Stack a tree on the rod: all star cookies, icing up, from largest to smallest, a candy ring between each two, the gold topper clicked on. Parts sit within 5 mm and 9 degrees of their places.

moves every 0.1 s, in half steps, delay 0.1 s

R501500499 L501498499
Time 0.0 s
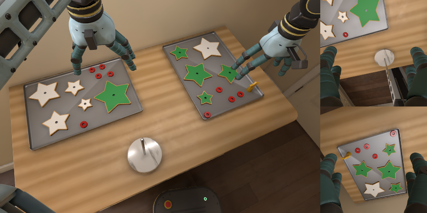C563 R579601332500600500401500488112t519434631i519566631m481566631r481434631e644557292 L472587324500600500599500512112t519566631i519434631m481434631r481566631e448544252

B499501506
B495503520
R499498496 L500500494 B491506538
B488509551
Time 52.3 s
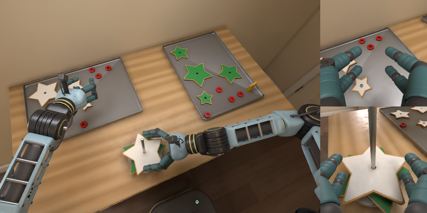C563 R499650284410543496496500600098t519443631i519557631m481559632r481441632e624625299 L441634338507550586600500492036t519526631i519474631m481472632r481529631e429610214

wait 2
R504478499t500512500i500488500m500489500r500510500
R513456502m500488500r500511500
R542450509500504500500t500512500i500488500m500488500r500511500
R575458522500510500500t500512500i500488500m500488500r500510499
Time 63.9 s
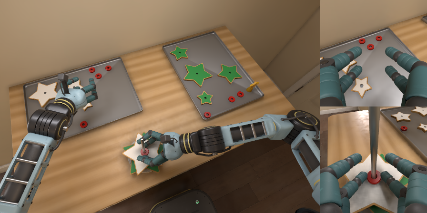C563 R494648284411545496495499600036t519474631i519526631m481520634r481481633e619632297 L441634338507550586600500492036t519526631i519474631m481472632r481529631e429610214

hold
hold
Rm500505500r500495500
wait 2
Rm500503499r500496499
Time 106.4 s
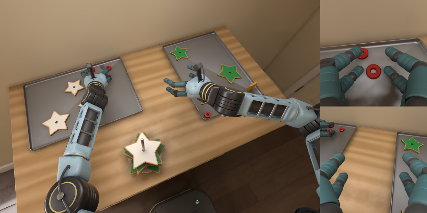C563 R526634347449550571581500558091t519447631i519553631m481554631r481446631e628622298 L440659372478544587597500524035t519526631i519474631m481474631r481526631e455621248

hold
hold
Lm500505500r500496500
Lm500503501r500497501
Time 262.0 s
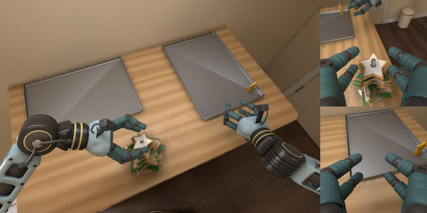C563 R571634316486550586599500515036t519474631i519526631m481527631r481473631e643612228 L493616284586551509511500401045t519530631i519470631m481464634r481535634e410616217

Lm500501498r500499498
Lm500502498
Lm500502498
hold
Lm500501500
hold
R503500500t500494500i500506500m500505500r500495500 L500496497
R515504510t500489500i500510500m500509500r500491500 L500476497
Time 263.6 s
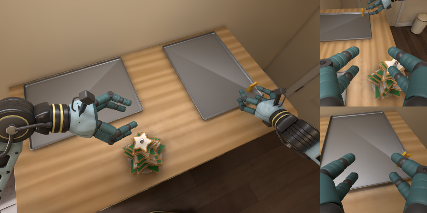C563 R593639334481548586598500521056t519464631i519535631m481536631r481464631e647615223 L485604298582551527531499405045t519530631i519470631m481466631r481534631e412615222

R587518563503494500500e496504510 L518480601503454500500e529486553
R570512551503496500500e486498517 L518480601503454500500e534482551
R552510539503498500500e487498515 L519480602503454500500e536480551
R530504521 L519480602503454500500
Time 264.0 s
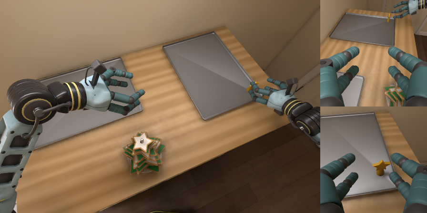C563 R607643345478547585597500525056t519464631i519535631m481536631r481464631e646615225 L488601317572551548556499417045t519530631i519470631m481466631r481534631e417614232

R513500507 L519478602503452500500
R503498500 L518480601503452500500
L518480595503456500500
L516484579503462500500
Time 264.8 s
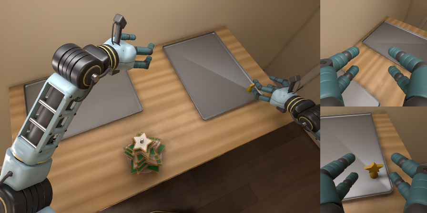C563 R610643347478547586597500524056t519464631i519535631m481536631r481464631e645615226 L492596346545550574585500448045t519530631i519470631m481466631r481534631e433607248

hold
hold
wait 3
R497498497 L497500497
hold
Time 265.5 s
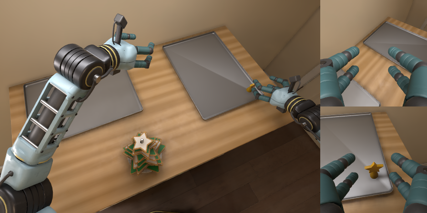C563 R610643347478547586597500524056t519464631i519535631m481536631r481464631e645615226 L492596346545550574586500449045t519530631i519470631m481466631r481534631e433607248

hold
L500498497
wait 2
Rm500487500r500513500
hold
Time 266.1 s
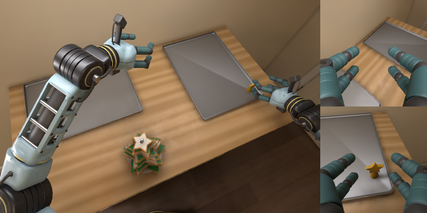C563 R610643347478547586597500524056t519464631i519535631m481536631r481464631e645615226 L492596346545550574586500449045t519530631i519470631m481466631r481534631e433607248

hold
hold
hold
hold
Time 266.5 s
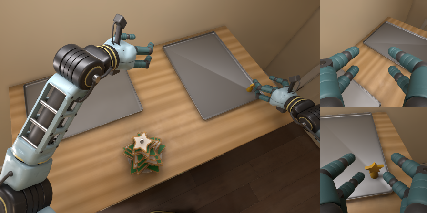C563 R610643347478547586597500524056t519464631i519535631m481523632r481477631e645615226 L492596346545550574586500448045t519530631i519470631m481466631r481534631e433607248

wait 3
R499518504
R496536513
R496552521
R494556523
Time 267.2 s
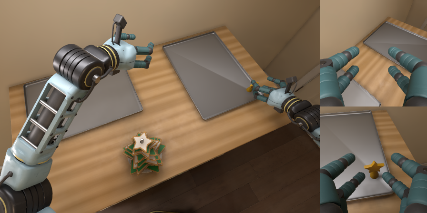C563 R609647349478547586597500525056t519464631i519535631m481523632r481477631e644616227 L492596346545550574586500449045t519530631i519470631m481466631r481534631e433607248

R496548521
R496536518
R494526517
R494522514
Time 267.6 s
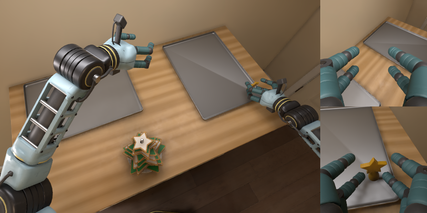C563 R609655353478547586597500525056t519464631i519535631m481523632r481477631e640620231 L492596346545550574586500449045t519530631i519470631m481466631r481534631e433607248

R496514510
hold
hold
hold
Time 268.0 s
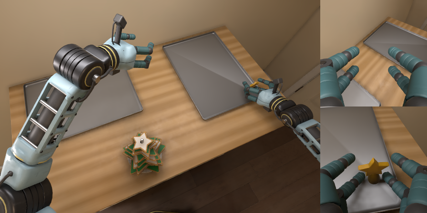C563 R608658355478547586597500525056t519464631i519535631m481523632r481477631e637621233 L492596346545550574586500449045t519530631i519470631m481466631r481534631e433607248

Rm500492500r500508500
Rm500480496r500520496
Rm500480495r500520495
Rm500484495r500516495
Rm500478490r500522491
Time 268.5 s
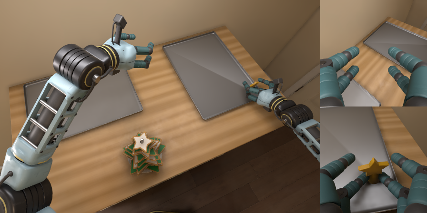C563 R608658355478547586597500524056t519464631i519535631m481515631r481486631e637621233 L492596346545550574586500449045t519530631i519470631m481466631r481534631e433607248

Rm500477490
hold
hold
Rm500478490
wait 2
R499476499
R496452496
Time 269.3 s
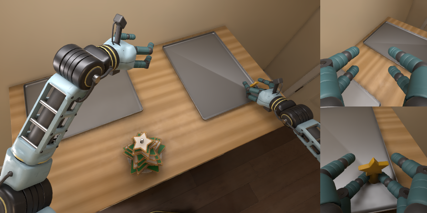C563 R608658355478547586597500524056t519464631i519535631m481514632r481486631e637621233 L492596346545550574586500448045t519530631i519470631m481466631r481534631e433607248

R485432487501496501500
R469426474501490501500
R445430459500482500500
R421440446500476500500
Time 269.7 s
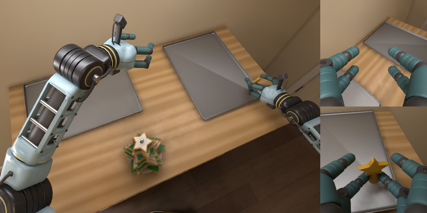C563 R606648354476546585596500527056t519464631i519535631m481514631r481486631e639618232 L492596346545550574586500448045t519530631i519470631m481466631r481534631e433607248

R406446436500472500500e517476480
R399450431500470500500
R400450430500470500500
R400452430500470500500
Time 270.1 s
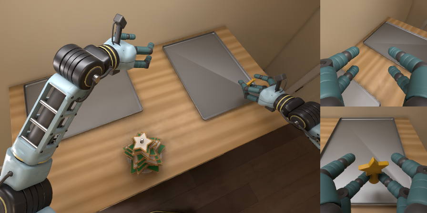C563 R591638343464546581591500541056t519464631i519535631m481514631r481486632e643613229 L492596346545550574586500448045t519530631i519470631m481466631r481534631e433607248

R400452430499468501500
R399450431499468501500
R399452431499468501500
R399450431500468500500
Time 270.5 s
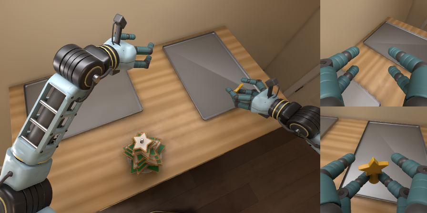C563 R573630331450547573582500557056t519464631i519535631m481514631r481486632e643611227 L492596346545550574586500448045t519530631i519470631m481466631r481534631e433607248

R400452430500470500500
R400450430500470500500e481476515
R399452431500468500500
R400450433500468500500
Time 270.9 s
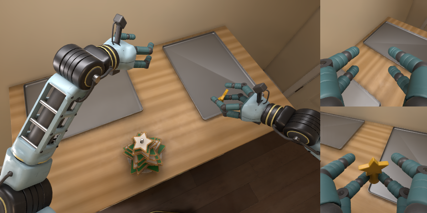C563 R555621319438547563571500571056t519464631i519535631m481514631r481486632e641608229 L492596346545550574586500448045t519530631i519470631m481466631r481534631e433607248

R402450431499468501500
R402450431499470501500
R403452433500470500500
R406454436500472500500
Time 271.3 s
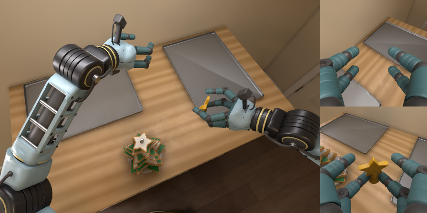C563 R537612307427547549556500583056t519464631i519535631m481514631r481486632e636604233 L492596346545550574586500449045t519530631i519470631m481466631r481534631e433607248

R423460444501476501500
R441470457500482503500
R468482473499488501500
R487492487
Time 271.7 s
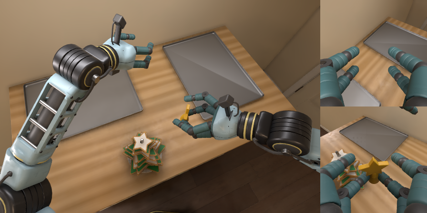C563 R522605297420547538543500590056t519464631i519535631m481514631r481486632e629601238 L491596346545550574586500449045t519530631i519470631m481466631r481534631e433607248

hold
R501498499501500501500
hold
hold
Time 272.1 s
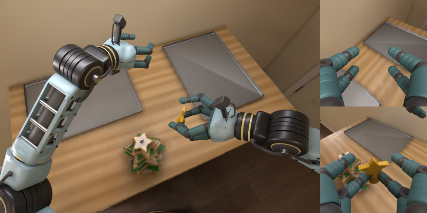C563 R520604296419547536541500591056t519464631i519535631m481514631r481486632e628601239 L491596346545550574586500448045t519530631i519470631m481466631r481534631e433607248

R483500489
R463500480
R445500473
R437500470e465474512
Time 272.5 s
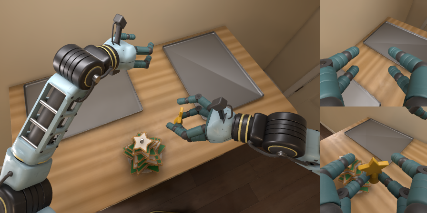C563 R519604295419547536541500591056t519464631i519535631m481514631r481486632e627600239 L492596346545550574586500449045t519530631i519470631m481466631r481534631e433607248

R434502467
R434500467
R435500466501500501500
R437500467
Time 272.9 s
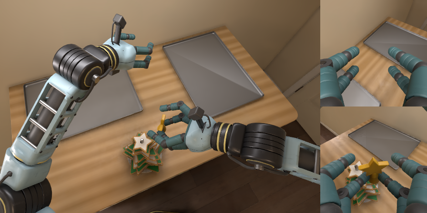C563 R506605289419547536541500591056t519464631i519535631m481514631r481486632e620595241 L491596346545550574586500449045t519530631i519470631m481466631r481534631e433607248

R448502473
R463502480
R482506487
R492510491
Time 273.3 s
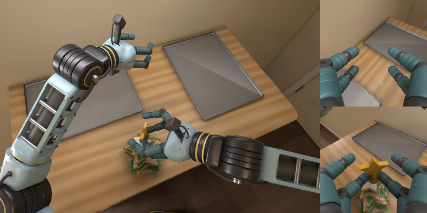C563 R496605285419546536541500591056t519464631i519535631m481514631r481486632e613592243 L491596346545550574586500449045t519530631i519470631m481466631r481534631e433607248

R499512496
R500514497
R503516497
R503516497
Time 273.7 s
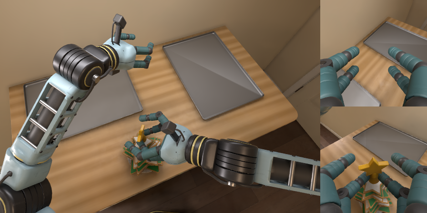C563 R494607284419546536541500591056t519464631i519535631m481514631r481486632e612592243 L491596346545550574586500448045t519530631i519470631m481466631r481534631e433607248

R503518497
R503518497
R501514499
hold
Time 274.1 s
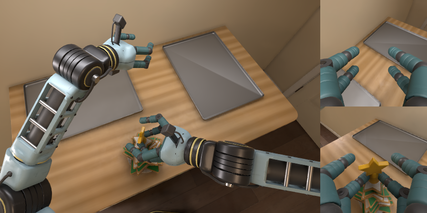C563 R494611284419546536541500591056t519464631i519535631m481514631r481486632e613593244 L491596346545550574586500448045t519530631i519470631m481466631r481534631e433607248

hold
hold
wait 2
R504500499
hold
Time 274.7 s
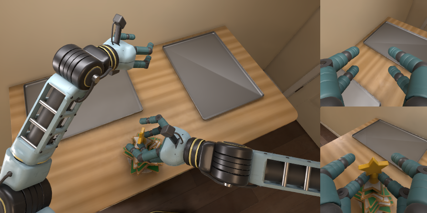C563 R494612284419546536541500591056t519464631i519535631m481514631r481486632e613594244 L491596346545550574586500448045t519530631i519470631m481466631r481534631e433607248

R504498499
hold
hold
R503504497
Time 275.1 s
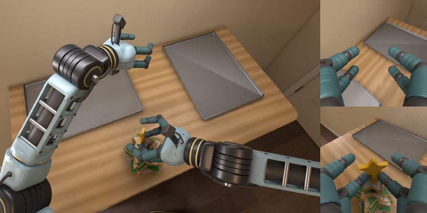C563 R494612284419546536541500591056t519464631i519535631m481513631r481486632e613594244 L491596346545550574586500449045t519530631i519470631m481466631r481534631e433607248

R501510499
R501516499
R500516500
R500516500
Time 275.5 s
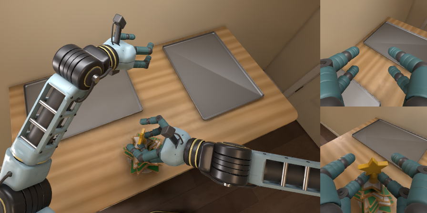C563 R494613284419546536541500591056t519464631i519535631m481513631r481485632e613594244 L491596346545550574586500448045t519530631i519470631m481466631r481534631e433607248

R500520500
R500520500
hold
hold
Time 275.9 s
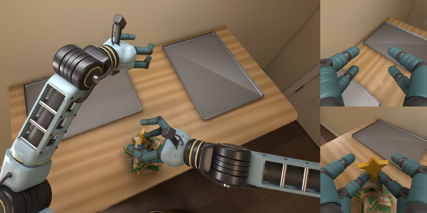C563 R495614284419545536541500591056t519464631i519535631m481514631r481486632e613595244 L492596346545550574586500448045t519530631i519470631m481466631r481534631e433607248

hold
hold
Rt500516500i500483499
Rt500521500i500481500
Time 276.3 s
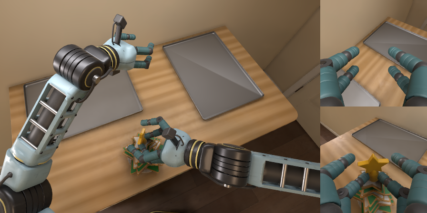C563 R495614284419545536541500591056t519464631i519535631m481513631r481486632e613595244 L492596346545550574586500448045t519530631i519470631m481466631r481534631e433607248

Ri500482499
Rt500512499i500487499
Rt500517497i500481497
Rt500519496
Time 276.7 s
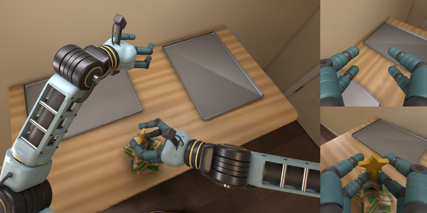C563 R495614284419545536541500591031t519478632i519525633m481514631r481486632e613595244 L492596346545550574586500448045t519530631i519470631m481466631r481534631e433607248

Ri500481496
hold
hold
hold
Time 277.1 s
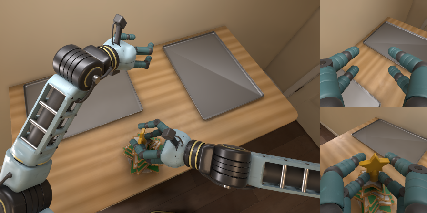C563 R495614284419545537541500591029t519481633i519525634m481514632r481487631e613595244 L492596346545550574586500449045t519530631i519470631m481466631r481534631e433607248

R497516503
R496520504
R496522504e496502501
R496524504
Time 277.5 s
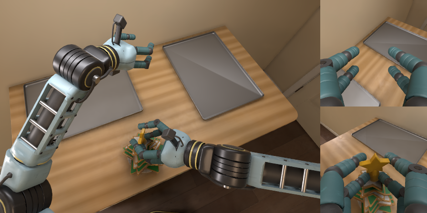C563 R495614283419545537541499591027t519482633i519525634m481515632r481487631e613595244 L492596346545550574586500448045t519530631i519470631m481466631r481534631e433607248

R496524504
hold
hold
R496514504
R497506503
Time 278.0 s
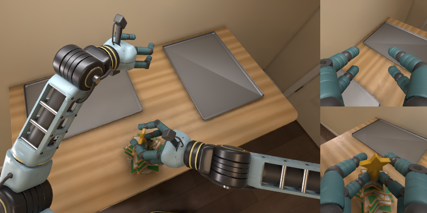C563 R495615283419545537541499591027t519482633i519525634m481515632r481487631e613595244 L492596346545550574586500448045t519530631i519470631m481466631r481534631e433607248

R497500503
R500494503
hold
hold
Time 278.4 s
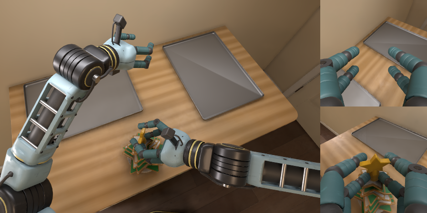C563 R495614284419547536541500591027t519482633i519525634m481515632r481487631e613594244 L491596346545550574586500448045t519530631i519470631m481466631r481534631e433607248

hold
R501496496
hold
Rt500498499i500503500m500497498r500501498
Rt500472499i500527499m500516500r500485500
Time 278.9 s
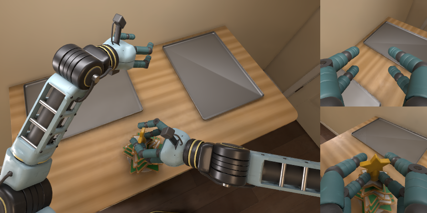C563 R494614284419547536541500591027t518482633i519526634m481515632r481488631e613594244 L491596346545550574586500449045t519530631i519470631m481466631r481534631e433607248

Rt500463498i500528499m500515499r500487499
Rt500461495i500528497m500516499r500486499
Rt500481496i500510497m500511499r500486499
Rt500500499i500499498m500504500r500492501
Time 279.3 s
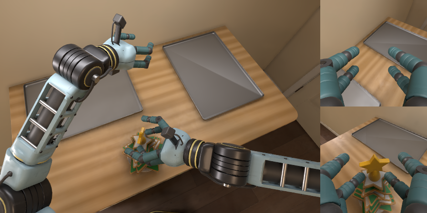C563 R495614284419546536541500591087t518448631i519551634m481529631r481475630e613594244 L491596346545550574586500448045t519530631i519470631m481466631r481534631e433607248

Rt500510502i500494499m500500501r500496501
Rt500510502i500494499m500498500r500500501
hold
hold
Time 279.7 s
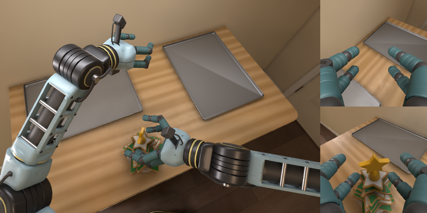C563 R494614284419546536541500591083t518450631i519549632m481532631r481468631e613594244 L491596346545550574586500448045t519530631i519470631m481466631r481534631e433607248

hold
hold
R517498492
R534496483
R553492476
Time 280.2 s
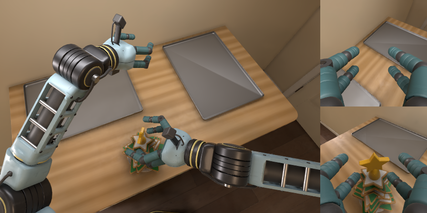C563 R496614283419546536541500591079t518452631i519547631m481531631r481468631e614594243 L491596346545550574586500448045t519530631i519470631m481466631r481534631e433607248

R564490471
R574486464
R584482460
R589480457e578504448
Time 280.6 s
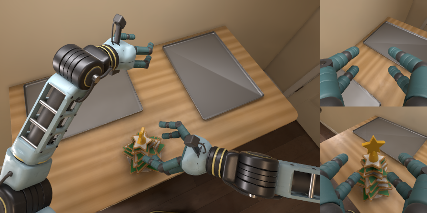C563 R507612279419546537541500591079t518452631i519547631m481531631r481468631e624595239 L491596346545550574586500448045t519530631i519470631m481466631r481534631e433607248

R589480457
R574482464
R554488472
R530494485
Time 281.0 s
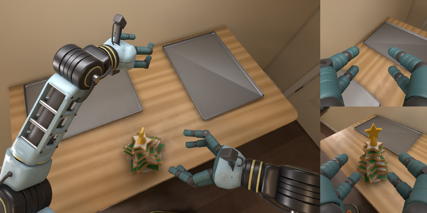C563 R522609272419546537541500591079t518452631i519547631m481531631r481468631e637596230 L492596346545550574586500448045t519530631i519470631m481466631r481534631e433607248

hold
hold
R500498497
hold
